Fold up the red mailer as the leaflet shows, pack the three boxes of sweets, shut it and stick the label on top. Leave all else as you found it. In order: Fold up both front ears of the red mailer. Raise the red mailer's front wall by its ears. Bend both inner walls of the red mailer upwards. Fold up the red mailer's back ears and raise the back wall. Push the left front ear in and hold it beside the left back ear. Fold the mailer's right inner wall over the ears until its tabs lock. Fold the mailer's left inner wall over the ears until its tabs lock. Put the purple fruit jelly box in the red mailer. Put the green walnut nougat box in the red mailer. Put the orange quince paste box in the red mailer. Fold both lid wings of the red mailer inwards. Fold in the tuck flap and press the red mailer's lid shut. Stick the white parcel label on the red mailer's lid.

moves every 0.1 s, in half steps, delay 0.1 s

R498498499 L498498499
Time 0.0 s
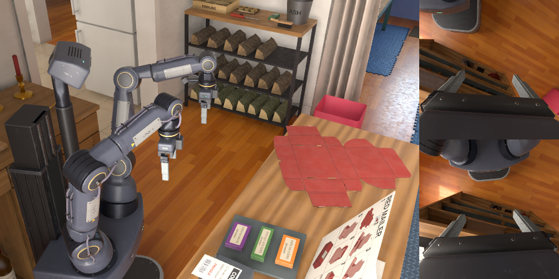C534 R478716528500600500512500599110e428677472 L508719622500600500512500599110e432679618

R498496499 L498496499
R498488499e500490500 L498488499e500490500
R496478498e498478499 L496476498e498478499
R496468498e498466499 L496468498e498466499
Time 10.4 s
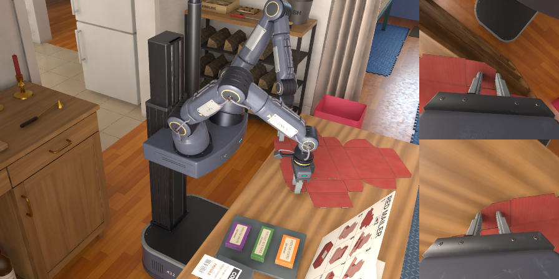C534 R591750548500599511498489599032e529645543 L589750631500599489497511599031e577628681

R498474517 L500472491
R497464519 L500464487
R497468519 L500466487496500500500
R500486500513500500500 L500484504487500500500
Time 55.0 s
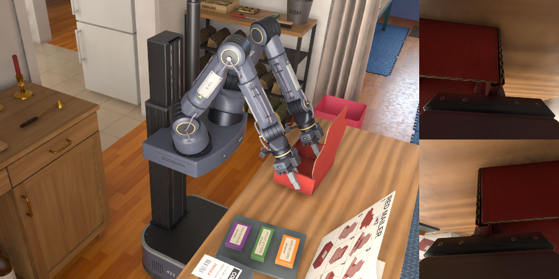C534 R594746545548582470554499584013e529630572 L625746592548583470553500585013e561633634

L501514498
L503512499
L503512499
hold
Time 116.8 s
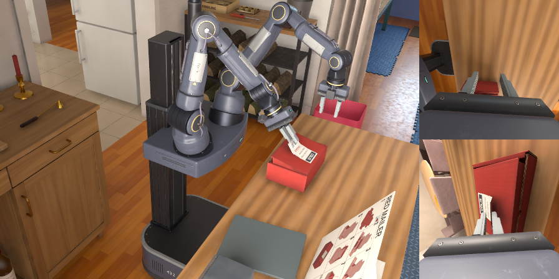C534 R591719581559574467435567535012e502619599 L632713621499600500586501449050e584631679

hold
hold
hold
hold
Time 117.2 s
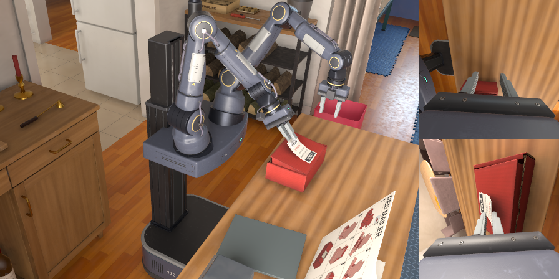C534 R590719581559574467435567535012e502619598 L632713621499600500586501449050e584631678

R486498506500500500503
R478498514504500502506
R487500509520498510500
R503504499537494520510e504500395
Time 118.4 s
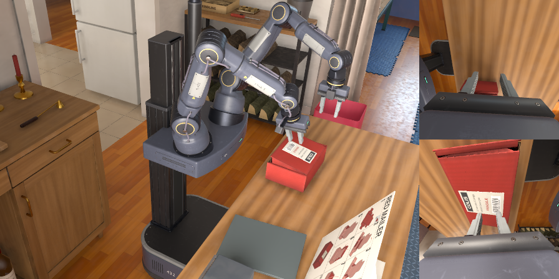C534 R594720580525591533415504553031e512626562 L632713621499600500586501449050e584631679

hold
R497500501
hold
hold
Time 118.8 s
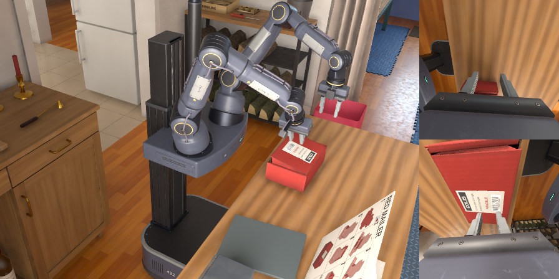C534 R594719580524591535414502552031e512626561 L632713621499600500586501449050e584631679

hold
R500500500
hold
hold
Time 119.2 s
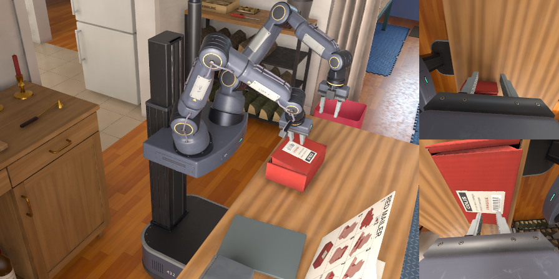C534 R594720580524591535415502552031e513626561 L632713621499600500586501449050e584631679

hold
R495516502
R492534503
R492540503
R497532501
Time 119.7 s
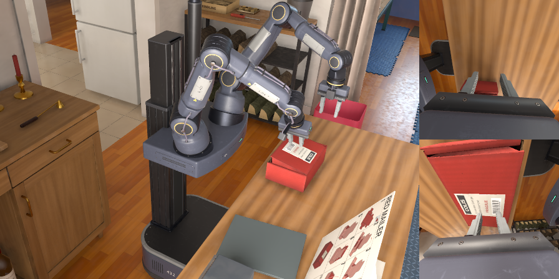C534 R593725580524591535415502552031e515627561 L632713621499600500586501449050e584631679

R497528501
R500528500
R500522500
R500518500
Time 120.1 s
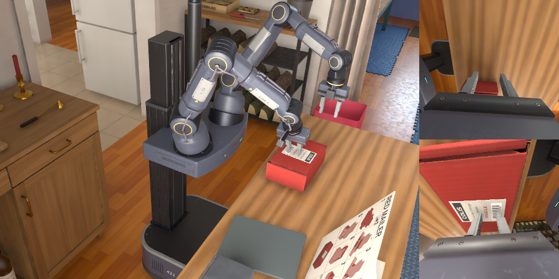C534 R593731580524591535415502552031e518629559 L632713621499600500586501449050e584631679

R497510501
R497508501
R497494501
R503482499
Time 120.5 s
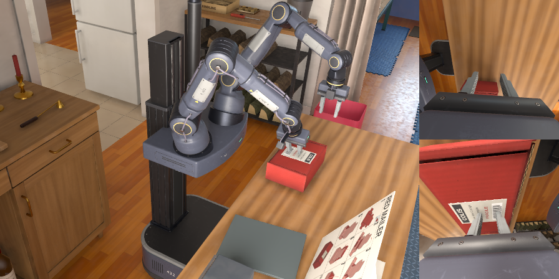C534 R593731580524590535415503552031e518629559 L632713621499600500586501449050e584631678

R528478483
R552486467
R540510473
R513526491
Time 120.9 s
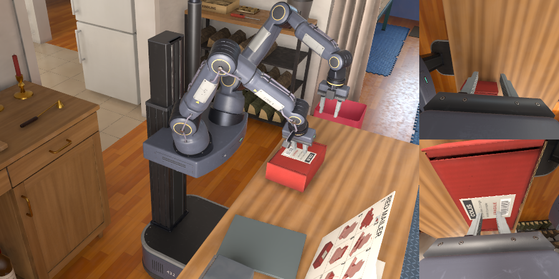C534 R601729576524591535415502552031e523632558 L632713621499600500586501449050e584631679

R499520502
R496510503
hold
hold
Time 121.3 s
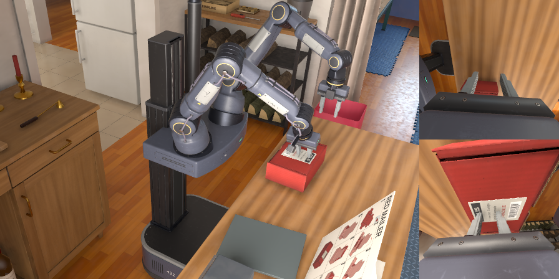C534 R602731575524590535415503552031e524632558 L632713621499600500586501449050e584631678

hold
R496486503
R495464502
R490440502
R477430498498500499505
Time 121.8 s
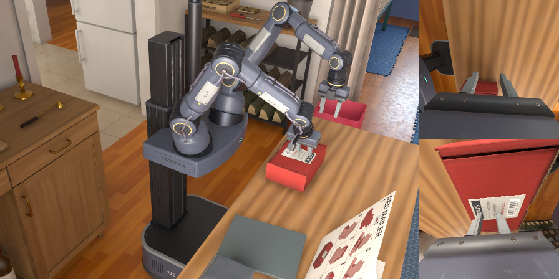C534 R601726575524591535415502552031e520630559 L632713621499600500586501449050e584631679

R450438471490502497500
R423452440479502497511
R405462420473502496500
R402468414471502495511
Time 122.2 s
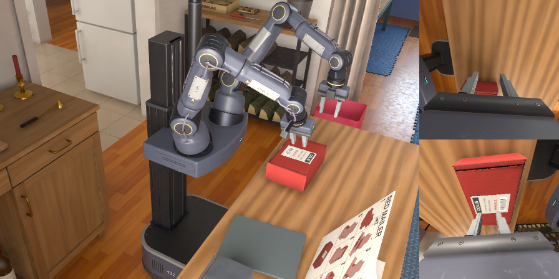C534 R589714567526593525415510552042e501624561 L632713621499600500586501449050e584631679

R406472419473504496500
R415474427475504497503
R431480442479502497500
R448486457486500497500
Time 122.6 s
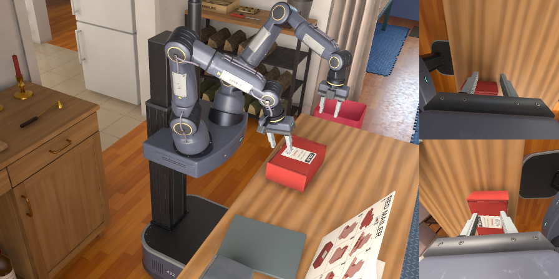C534 R570708550530595507417523551050e481622563 L632713621499600500586501449050e584631678

R471492477491500500500
hold
hold
hold
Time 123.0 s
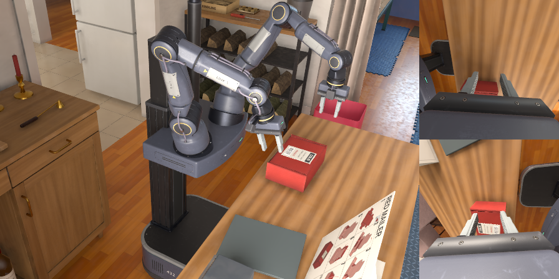C534 R566707546531595502417526550050e477623564 L632713621499600500586501449050e584631678

hold
hold
hold
R499498502
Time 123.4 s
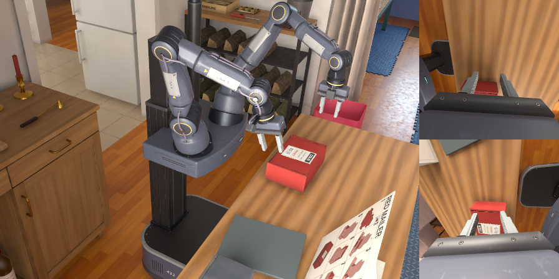C534 R566707546531595502417526550050e477623564 L632713621499600500586501449050e584631678

hold
hold
hold
hold
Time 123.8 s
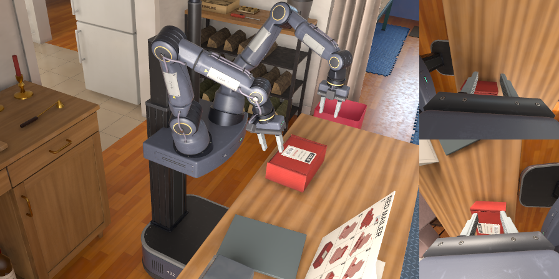C534 R566707546531595502417526550050e477623564 L632713621499600500586501449050e584631678

done
